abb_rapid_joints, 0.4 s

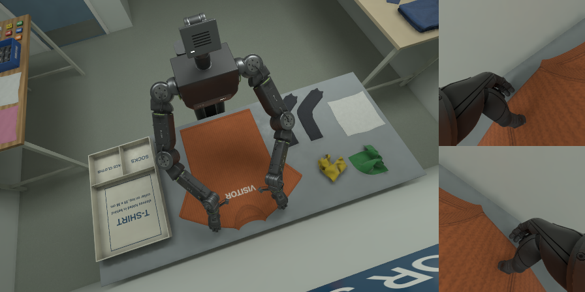R joints 54 21 -70 57 26 -54 60, 662 -164 26, 0 0 -100, 98 -21 0, 50, tips 12 8 105, 18 70 105, 3 71 105, -10 71 102, -23 73 92. L joints 54 22 -70 58 27 -54 60, 661 177 27, -1 0 -100, -98 -21 1, 50, tips 12 -8 105, 18 -71 105, 3 -71 105, -10 -71 102, -23 -73 92. Torso joints 794. Base. Camera 681 -79 1187, -35 4 -93, 30 95 -7
T_ROB_R: MoveAbsJ [53.8,20.6,-69.8,57.0,26.0,-53.8,60.1], vmax, fine, tool0;
T_ROB_R: g_MoveTo 49.5;
T_ROB_R: Set_thumb [12.3,8.5,104.5];
T_ROB_R: Set_index [17.6,70.4,105.5];
T_ROB_R: Set_middle [3.4,70.7,105.3];
T_ROB_R: Set_ring [-10.4,71.5,102.2];
T_ROB_R: Set_little [-23.0,72.6,91.6];
T_ROB_L: MoveAbsJ [53.7,22.2,-69.6,57.9,26.9,-53.7,59.6], vmax, fine, tool0;
T_ROB_L: g_MoveTo 49.9;
T_ROB_L: Set_thumb [12.3,-8.3,104.6];
T_ROB_L: Set_index [17.6,-70.9,105.5];
T_ROB_L: Set_middle [3.5,-70.6,105.3];
T_ROB_L: Set_ring [-10.4,-71.4,102.2];
T_ROB_L: Set_little [-22.9,-72.6,91.7];
Set_torso [793.6];
Set_base [0.0,0.0,0.0];

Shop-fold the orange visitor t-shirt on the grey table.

T_ROB_R: MoveAbsJ [53.6,20.3,-69.9,56.6,25.6,-53.5,60.4], vmax, fine, tool0;
T_ROB_R: g_MoveTo 49.6;
T_ROB_R: Set_thumb [12.2,8.2,104.5];
T_ROB_R: Set_index [17.6,70.4,104.7];
T_ROB_R: Set_middle [3.4,70.5,105.3];
T_ROB_R: Set_ring [-10.5,71.1,102.2];
T_ROB_R: Set_little [-23.0,72.9,91.9];
T_ROB_L: MoveAbsJ [53.3,22.3,-69.6,58.0,26.2,-53.1,60.2], vmax, fine, tool0;
T_ROB_L: g_MoveTo 49.8;
T_ROB_L: Set_thumb [12.2,-8.0,104.6];
T_ROB_L: Set_index [17.6,-70.4,104.7];
T_ROB_L: Set_middle [3.5,-70.4,105.3];
T_ROB_L: Set_ring [-10.5,-71.2,102.2];
T_ROB_L: Set_little [-23.0,-72.9,91.9];
